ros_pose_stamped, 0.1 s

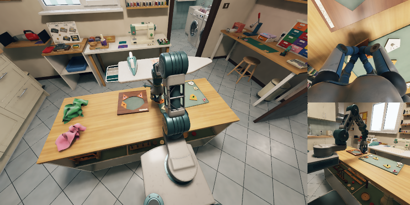R 574 0 78, 0 0 -100, 36 -93 0, 6, tips 0 -13 157, 13 0 157, 0 13 157, -12 0 157. Base. Camera 14 147 752, 61 -13 -78, -21 -98 0
pose: {position: {x: 0.5735, y: -0.0003, z: 0.0779}, orientation: {x: -0.983, y: -0.184, z: 0.001, w: 0.001}}
gripper: {position: 0.0064}
thumb: {thumb_x: 0.0000, thumb_y: -0.0126, thumb_z: 0.1570}
index: {index_x: 0.0132, index_y: 0.0000, index_z: 0.1567}
middle: {middle_x: 0.0000, middle_y: 0.0128, middle_z: 0.1573}
ring: {ring_x: -0.0123, ring_y: 0.0000, ring_z: 0.1570}
base: {forward: 0.0000, left: 0.0000, turn_left: 0.000}

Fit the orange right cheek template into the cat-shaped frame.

pose: {position: {x: 0.5846, y: 0.0478, z: 0.0777}, orientation: {x: -1.000, y: -0.015, z: -0.001, w: 0.000}}
gripper: {position: 0.0000}
thumb: {thumb_x: 0.0000, thumb_y: -0.0026, thumb_z: 0.1518}
index: {index_x: -0.0006, index_y: 0.0000, index_z: 0.1485}
middle: {middle_x: 0.0000, middle_y: -0.0022, middle_z: 0.1492}
ring: {ring_x: 0.0026, ring_y: 0.0000, ring_z: 0.1487}
base: {forward: 0.0001, left: 0.0000, turn_left: 0.000}
